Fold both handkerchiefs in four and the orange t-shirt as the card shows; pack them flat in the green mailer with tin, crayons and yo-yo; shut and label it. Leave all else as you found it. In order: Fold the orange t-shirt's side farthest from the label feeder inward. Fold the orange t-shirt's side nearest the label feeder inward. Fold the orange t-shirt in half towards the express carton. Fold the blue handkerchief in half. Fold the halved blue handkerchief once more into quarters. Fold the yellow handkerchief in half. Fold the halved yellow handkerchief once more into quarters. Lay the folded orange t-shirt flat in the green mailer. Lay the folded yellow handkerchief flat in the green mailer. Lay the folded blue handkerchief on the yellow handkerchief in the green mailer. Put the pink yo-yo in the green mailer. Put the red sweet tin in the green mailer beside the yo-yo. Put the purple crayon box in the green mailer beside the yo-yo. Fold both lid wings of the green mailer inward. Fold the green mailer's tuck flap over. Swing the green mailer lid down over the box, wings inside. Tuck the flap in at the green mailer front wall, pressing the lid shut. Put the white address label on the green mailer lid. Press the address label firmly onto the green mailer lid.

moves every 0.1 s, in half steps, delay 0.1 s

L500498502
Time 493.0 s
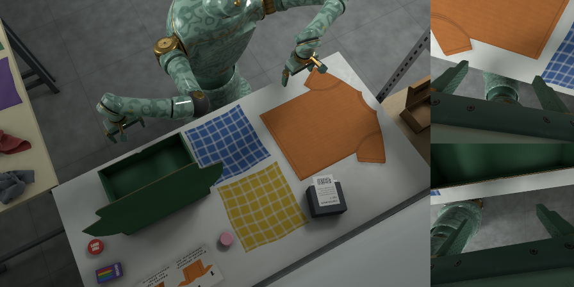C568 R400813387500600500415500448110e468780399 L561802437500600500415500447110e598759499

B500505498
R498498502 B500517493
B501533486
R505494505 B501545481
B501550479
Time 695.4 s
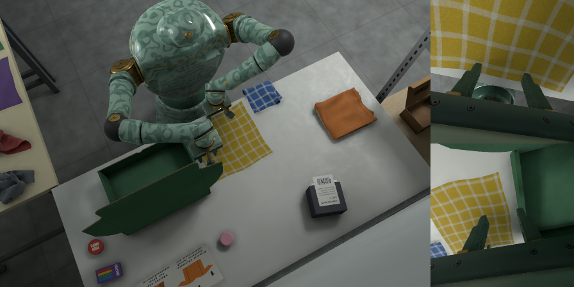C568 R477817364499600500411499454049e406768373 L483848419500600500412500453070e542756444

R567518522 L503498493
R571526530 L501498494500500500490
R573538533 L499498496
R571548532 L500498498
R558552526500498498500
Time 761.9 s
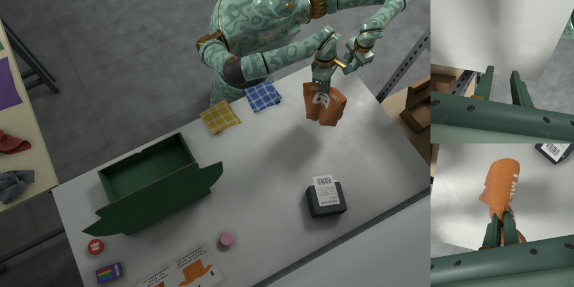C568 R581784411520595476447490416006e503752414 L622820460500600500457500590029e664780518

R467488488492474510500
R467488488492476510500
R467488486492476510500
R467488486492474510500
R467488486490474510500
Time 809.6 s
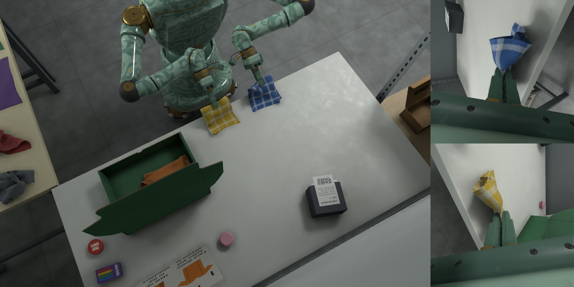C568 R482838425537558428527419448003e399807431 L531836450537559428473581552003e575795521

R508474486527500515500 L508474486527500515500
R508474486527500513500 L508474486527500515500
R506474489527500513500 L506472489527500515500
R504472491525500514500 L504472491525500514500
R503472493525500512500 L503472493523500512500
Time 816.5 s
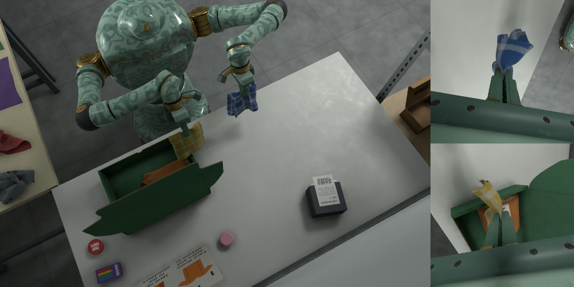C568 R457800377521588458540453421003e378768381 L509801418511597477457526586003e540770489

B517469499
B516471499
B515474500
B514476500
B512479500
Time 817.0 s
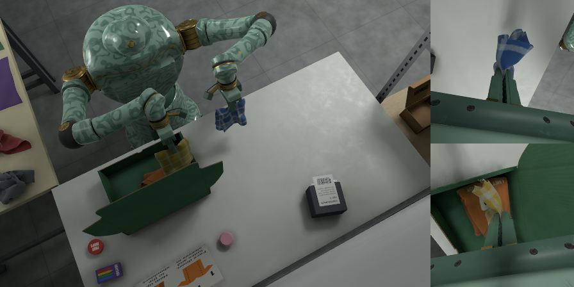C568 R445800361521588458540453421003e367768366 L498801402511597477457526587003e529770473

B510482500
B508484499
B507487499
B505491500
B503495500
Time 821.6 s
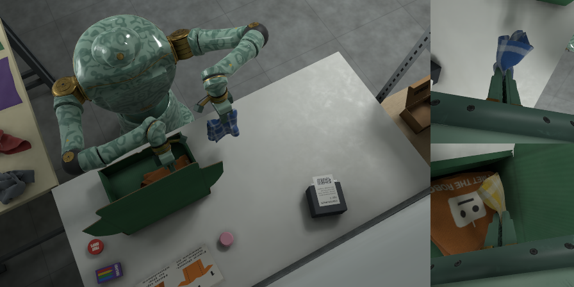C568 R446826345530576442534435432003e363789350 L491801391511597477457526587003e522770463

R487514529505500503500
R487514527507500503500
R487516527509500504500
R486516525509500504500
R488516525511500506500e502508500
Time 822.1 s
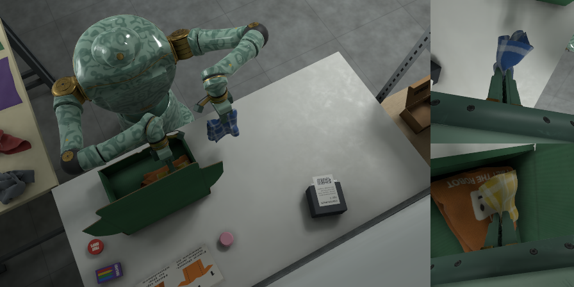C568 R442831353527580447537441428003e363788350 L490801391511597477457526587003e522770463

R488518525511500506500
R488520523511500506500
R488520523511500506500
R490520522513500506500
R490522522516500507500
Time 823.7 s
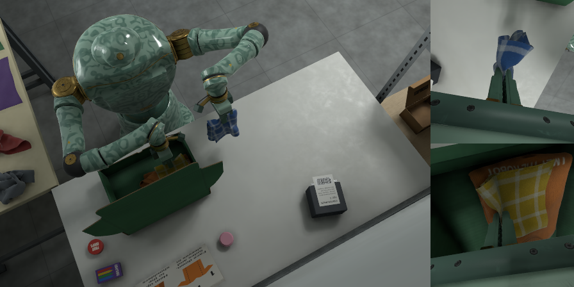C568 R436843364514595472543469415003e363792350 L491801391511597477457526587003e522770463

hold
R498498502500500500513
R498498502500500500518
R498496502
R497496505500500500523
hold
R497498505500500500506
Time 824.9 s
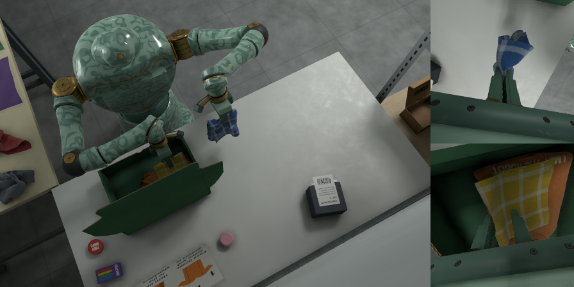C568 R435841366514595472543469415030e363791350 L491801391511597477457526587003e522770463

R492470512500500502503
R491464508
R491458504502500502500
R484454501
R479454498502500502500 L498498500
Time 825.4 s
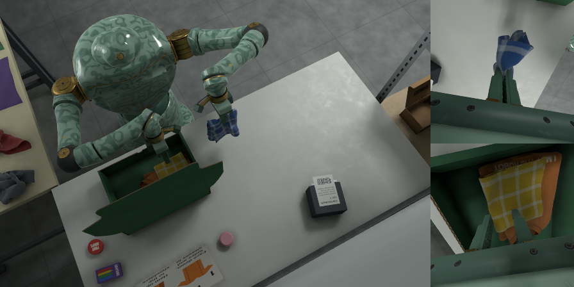C568 R433831368513595473543470415033e362783351 L491801391511597477457526587003e522770463

R477458494502500502500 L490496492496500499500
R474462491504500501500e471482499 L482494481491500496500
R469468485e465490496 L472494467491498494500
R463474478502500502500e460496495 L461492456491498494500
R454478472 L454490449491500496500
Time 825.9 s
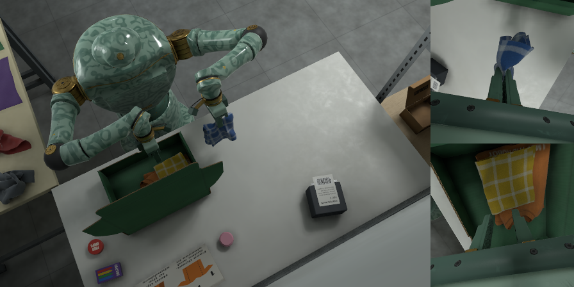C568 R426821365513596476544473414033e354777351 L486800386514595472457532585003e521769459

R445480467502500502500 L452492450489500496500
R441482464 L453496452489498496500
R440484462502500502500 L451498454491500496500
R440486462 L451498454493500497500
R441486464500500502500 L449498454493500497500
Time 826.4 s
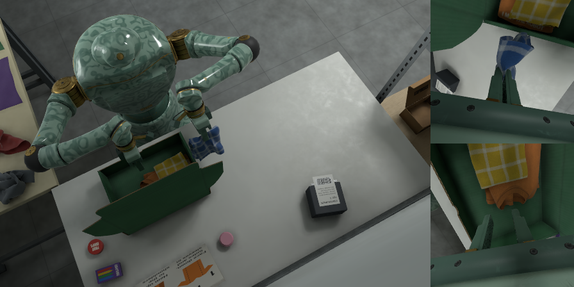C568 R411816355512597478544475414033e338777350 L473799372518592464459540582003e513765445

R443488468503502504500 L447498455493500497500
R446488469 L445498453491500496500
R448490469502500502500 L442498452491500496500
R448492471502500502500 L440498450493502497500
R448492471502500502500 L438498448493500497500
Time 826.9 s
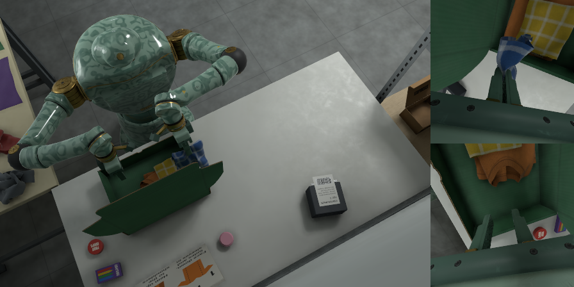C568 R396813346511597480544478413033e322779352 L457799359521589459460546579003e501762431

R453494474502500502500 L440498452491500498500
R468496483 L460498473
hold
L502498502
hold
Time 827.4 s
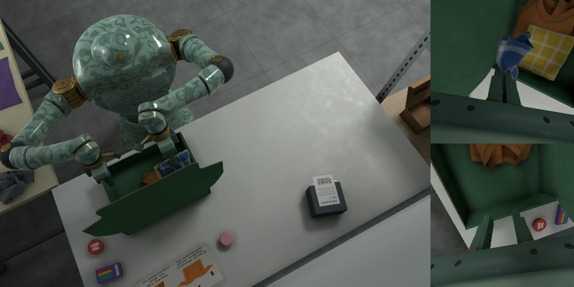C568 R387813341510598482545479413033e314781355 L447799351522587455460550577003e490761422

hold
hold
hold
hold
hold
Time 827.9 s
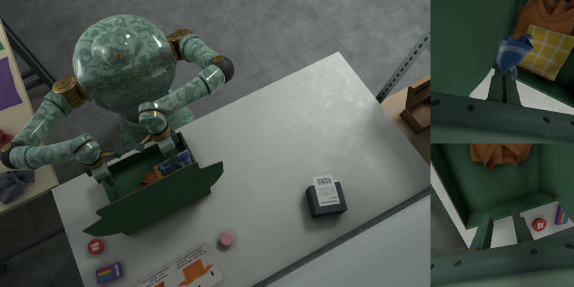C568 R387813341510598481544479413033e314781355 L447799351522587455461550577003e490761422

hold
hold
hold
hold
hold
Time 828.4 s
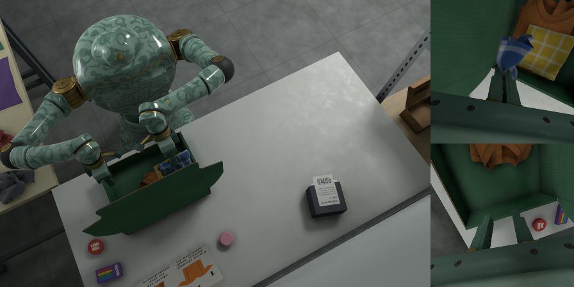C568 R387813341510598481544479413033e314781355 L447799351522587455461550577003e490761422

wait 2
L501506484495500497500
L502514465491500494500
L503518459489500494500
L503518463487500494500
L504516469487500494500
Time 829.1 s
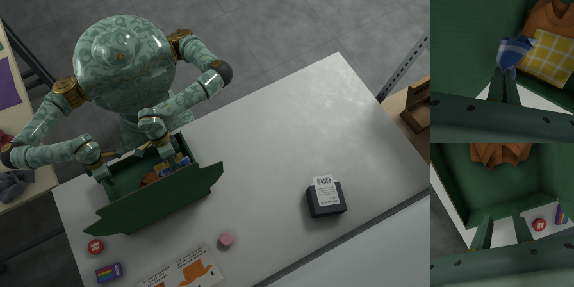C568 R387813341510598481544479413033e314781355 L448802344525584451462555575003e489764419

L503518471489500494500
L504518475491500496500
L504520477493500497500
L507518480493500497500
L505520483493500497500
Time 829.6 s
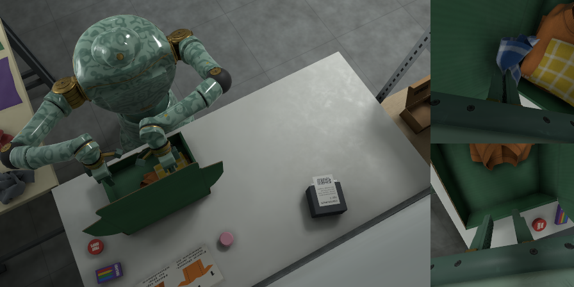C568 R387813341510598481544479413033e314781355 L449807336529578444465563569003e488770415

L504520487493500497500
L502520491495500497500
L500520498
L497520505
L498518509
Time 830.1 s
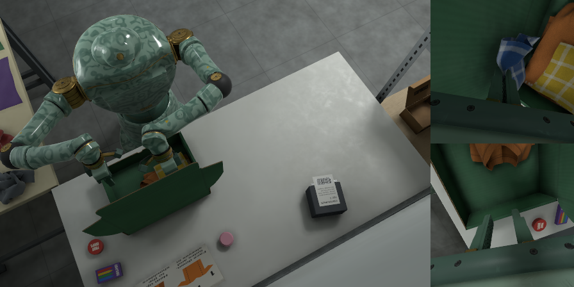C568 R387813341510598481544479413033e314781355 L450813333530575441466567566003e488774414

L496516509
L494514511
L493510516
L490506522
L488504525
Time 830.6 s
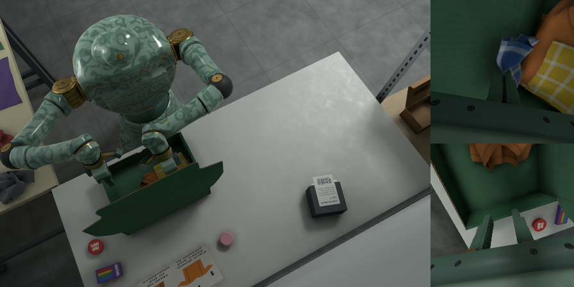C568 R387813341510598482544479413033e314781355 L448818336530575441466567566003e489775414

L488504525
L488506525
L487508527
L487510527504500501500
L487512527507500503500
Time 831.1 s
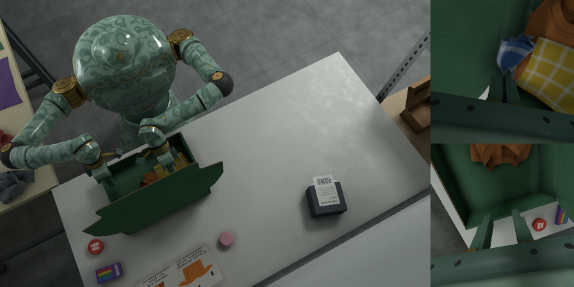C568 R387813341510598482544479413033e314781355 L445820342530575441466567566003e490773415

L487512527505500503500
L487514527505500503500
L487514527507500503500
L486516525507500503500
L486518525507500505500
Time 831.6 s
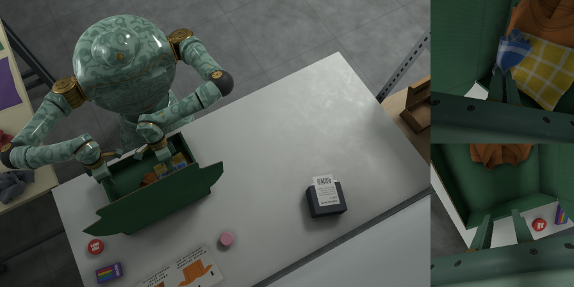C568 R387813341510598481544479413033e314781355 L442823349528578445464562570003e490772415

L488518523509500504500
L488518523509500504500
L488520523509500504500
L490520522509500504500
L491520520509500504500
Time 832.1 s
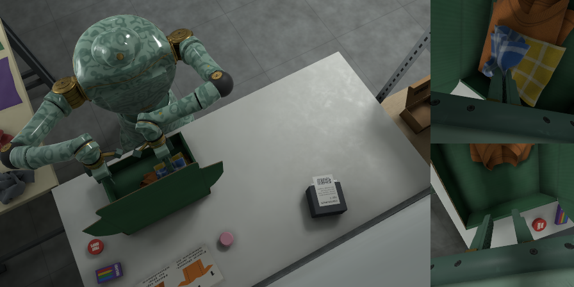C568 R387813341510598481544479413033e314781355 L438829356525584451462555574003e489773415

L489522520509500504500
L489522518509500504500
L493520516509500504500
L494516513509500504500
L496512509507500505500
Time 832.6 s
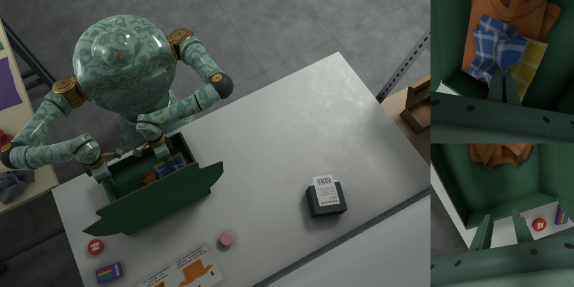C568 R387813341510598481544479413033e314781355 L436835360521588459460547579003e490775414

L497508507507500505500
L499506504507500503500
L498504502
hold
hold
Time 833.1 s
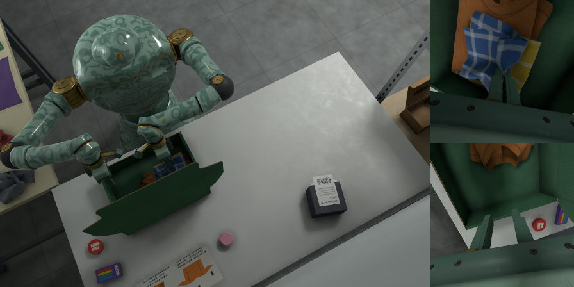C568 R387813341510598481544479413033e314781355 L435838362519591464458541581003e490777414

hold
L499498504500500500513
L499500504500500500518e504508499
L499500504
L497500505500500500505
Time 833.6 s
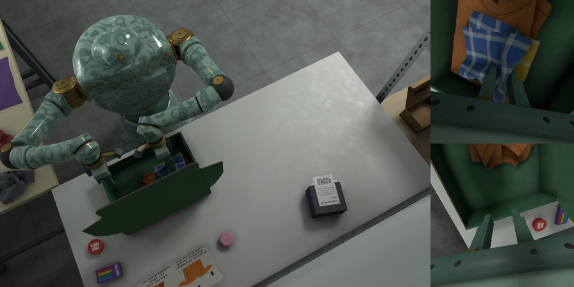C568 R387813341510598481544479413033e314781355 L435838362519591464458541581021e490778414

L497498507
L497498507500500500504
L497498507
L496498509
L494494513
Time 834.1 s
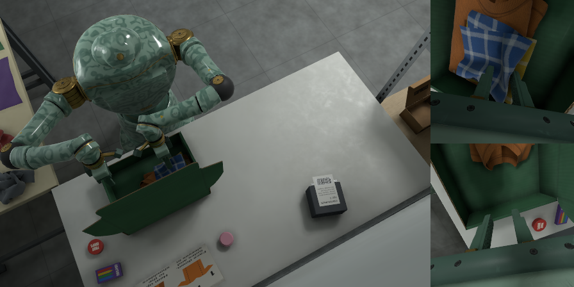C568 R387813341510598481544479413033e314781355 L434838364519591464458541581030e490778414

L493488516
L491480516
L492474514500500500505
L498470509502500502500
L505466503507500505503
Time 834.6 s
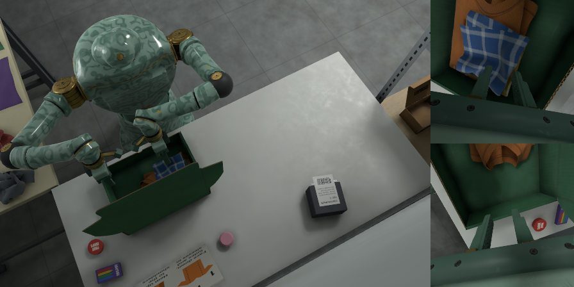C568 R387813341510598481544479413033e314781355 L432833367518591464458540581035e489773415

L508462501509500504500
L511460502509500504500
L511460502507500505500
L514464501507500505509
L520466496509500502500
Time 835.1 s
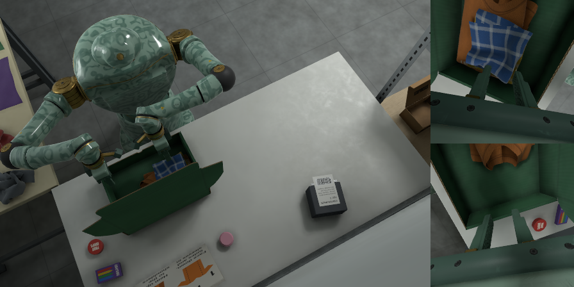C568 R387813341510598481544479413033e314781355 L435823367514595471457532584047e491769418

L521470494509500502507
L527474491507500505500
L534476486507500505506
L539480481509500504500
L539482479509500504500
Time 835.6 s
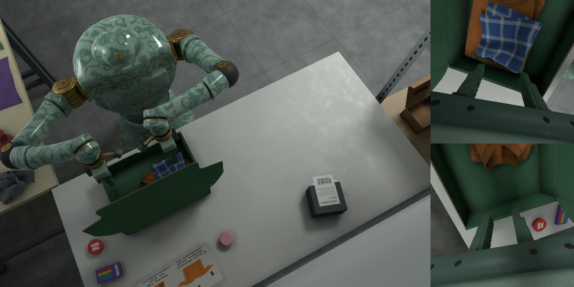C568 R388813341510598481544479413033e314781355 L443816364511597479456524586060e494767421

L524488487
hold
hold
hold
R486498511502506500507 L526500509499496504504
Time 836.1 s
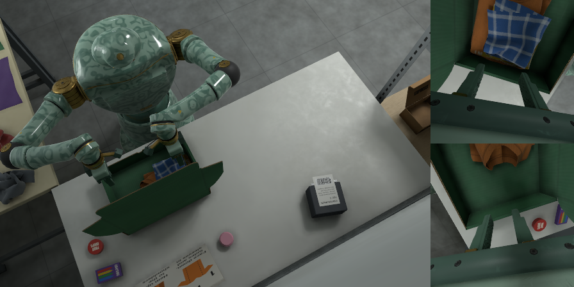C568 R387813341510598481544479413033e314781355 L447814362509598482456521587060e496768422

R471498522504512501515 L554502519498490509507
R468496526504516501500 L565502523498488509500
R466496527506516499508 L563500523498490509503
R466498525506514499500 L563500521498490509500
R466498525506514501508 L563502521498488511504
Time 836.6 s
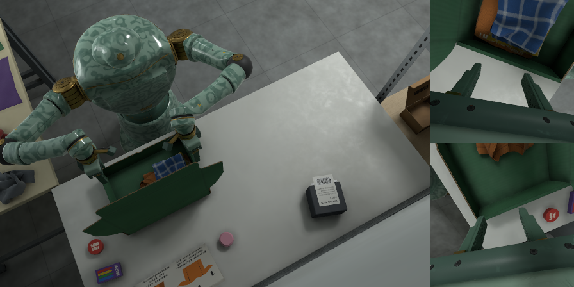C568 R380812347508598484534483407056e308779358 L462814366503598480447519583070e507771430

R466496525506516501500 L563502523500488510500
R466496525504516501508 L563500523499490508503
R466498525504514501500 L563500521498490509500
R468498524506514499508 L563502521498488511503
R468498524506516499500 L563502521498488511500
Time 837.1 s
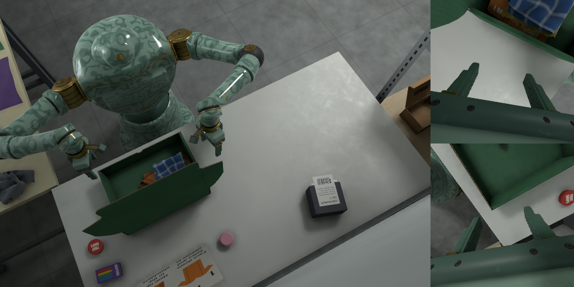C568 R371812353506599488520487403080e300778363 L480815372496597478437515576080e518777444

R467498522506514501500 L559500520498490509500
R480498514504508501500 L535500514499494504500
L511500504
hold
hold
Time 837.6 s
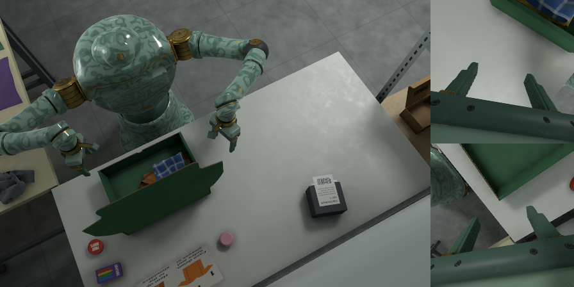C568 R366811357505599491512490401080e295779366 L490815375492597477432512572080e523780453

hold
B502501500
B505503501
B508506501
B511509501
R500498502 B513511501
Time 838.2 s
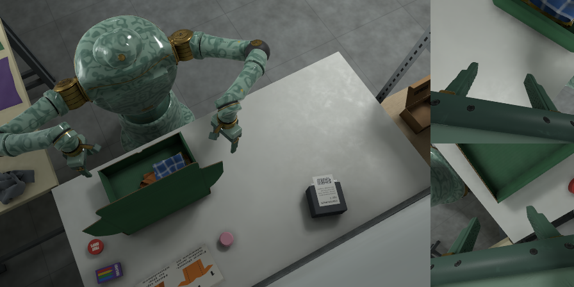C568 R368811355505599491512491401080e297779365 L492815374493597477431512572080e525780452

B516512502
B518513503
B519514503
B520515502
B521516502
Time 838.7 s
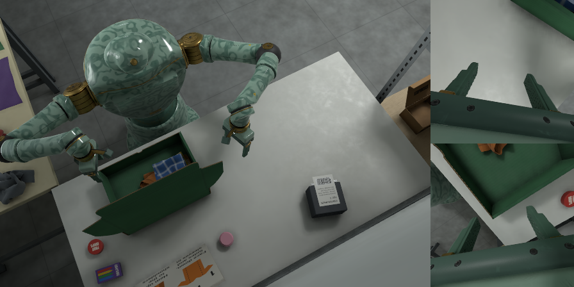C568 R379811350505599491513491401080e308779359 L503815370493597477431512571080e535780448

B520516502
B519515502
B518513502
B516512502
B514511502
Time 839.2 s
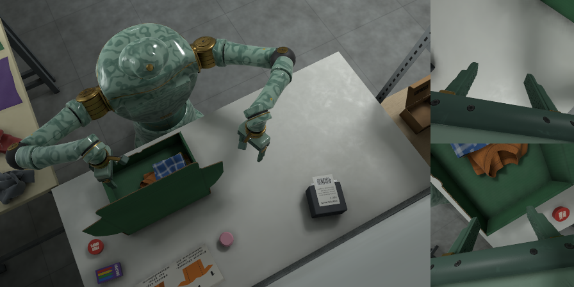C568 R392811344505599491514491401080e321779353 L516815365493597476430512571080e548780443

B512509502
B509506501
B505504501
hold
hold
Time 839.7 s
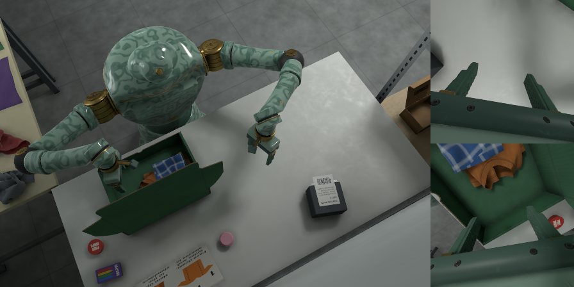C568 R399811341505600491515491402080e328779349 L523815362493597477430512570080e554780440

hold
hold
hold
hold
hold
L501504482497498507500
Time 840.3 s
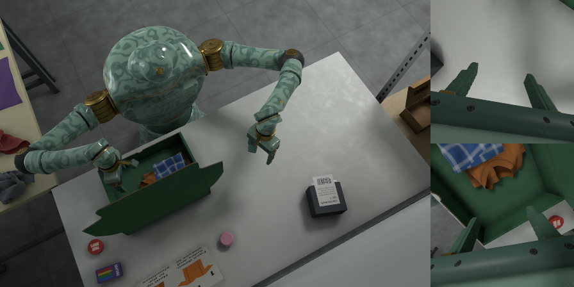C568 R399811341505599491515491402080e328779349 L523815362493597476430512570080e554780441

L499508462494494511500
L497510452492492514500
L493512448492494514503
L488512447492494514500
L484514446492494514500
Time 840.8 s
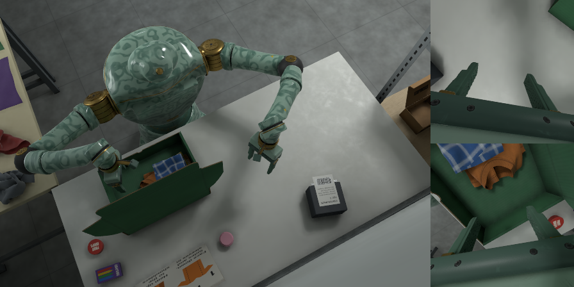C568 R399811341505599491515491402080e328779349 L522818352485595472426508567081e553784435

L484516444492494514500
L481518442492492514500
L479518441492492514500
L477518439492494514500
L472520438492494510500
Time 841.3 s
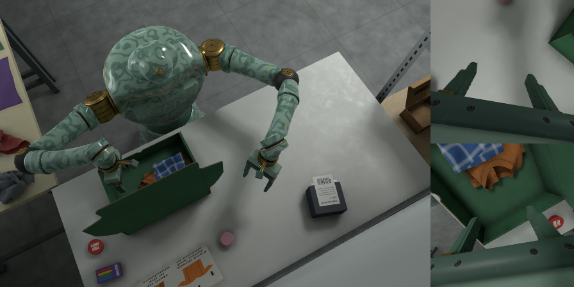C568 R399811341505599491515491402080e328779349 L517822337474590465421501561083e549789425

L468522437489492506500
L463522434489492506500
L458524428491492506500
L453528423491490504500
L449530422489490504500
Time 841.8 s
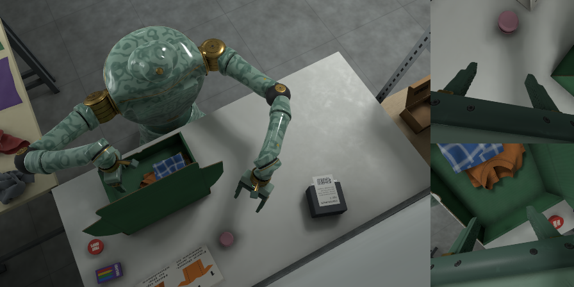C568 R399811341505599491515490402080e328779349 L508829318470585457417499556083e540795412

L445530421489492506500e442516448
L446528425491492506500
L465516454
L487504486496498501500
hold
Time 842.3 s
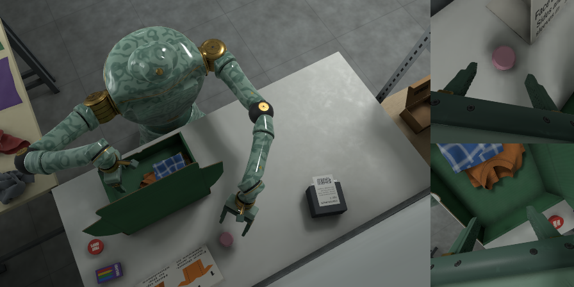C568 R399812341505599491515491402080e329779349 L495837299470581449414499550083e525800399

hold
L493512493
L487524486
L485526484
L487522486500500498497
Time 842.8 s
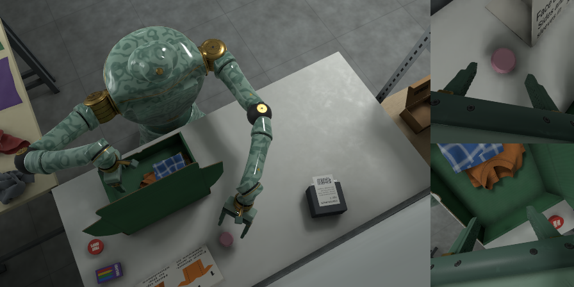C568 R399811341505599491515491402080e328779349 L494840298469580448413499550083e524801398

L488522488
L490520490
L490518490
L492516491
L492516491498500500500
